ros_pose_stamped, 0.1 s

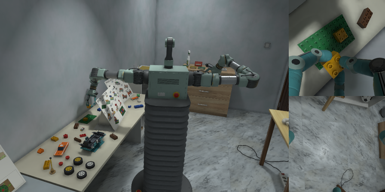R 347 -380 393, 51 30 -81, 70 -69 19, 142, tips 0 -82 147, 71 41 147, -71 41 147. L 261 695 117, -51 14 -85, -82 23 53, 21, tips 0 13 141, 20 -6 145, -20 -6 145. Base. Camera -1424 76 901, 93 6 -37, 7 -100 2
right_pose: {position: {x: 0.3469, y: -0.3798, z: 0.3930}, orientation: {x: -0.867, y: -0.390, z: -0.309, w: 0.032}}
right_gripper: {position: 0.1421}
right_thumb: {thumb_x: 0.0000, thumb_y: -0.0818, thumb_z: 0.1467}
right_index: {index_x: 0.0707, index_y: 0.0408, index_z: 0.1467}
right_middle: {middle_x: -0.0707, middle_y: 0.0408, middle_z: 0.1467}
left_pose: {position: {x: 0.2612, y: 0.6951, z: 0.1173}, orientation: {x: 0.581, y: -0.767, z: -0.216, w: 0.167}}
left_gripper: {position: 0.0208}
left_thumb: {thumb_x: 0.0000, thumb_y: 0.0126, thumb_z: 0.1411}
left_index: {index_x: 0.0204, index_y: -0.0058, index_z: 0.1447}
left_middle: {middle_x: -0.0205, middle_y: -0.0061, middle_z: 0.1445}
base: {forward: 0.0000, left: 0.0000, turn_left: 0.000}

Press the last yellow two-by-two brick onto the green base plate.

right_pose: {position: {x: 0.3468, y: -0.3797, z: 0.3930}, orientation: {x: -0.867, y: -0.390, z: -0.309, w: 0.032}}
left_pose: {position: {x: 0.2422, y: 0.6963, z: 0.0663}, orientation: {x: 0.586, y: -0.764, z: -0.214, w: 0.165}}
left_gripper: {position: 0.0055}
left_thumb: {thumb_x: 0.0000, thumb_y: 0.0060, thumb_z: 0.1382}
left_index: {index_x: -0.0116, index_y: 0.0012, index_z: 0.1257}
left_middle: {middle_x: 0.0115, middle_y: 0.0019, middle_z: 0.1250}
base: {forward: -0.0001, left: 0.0000, turn_left: 0.000}
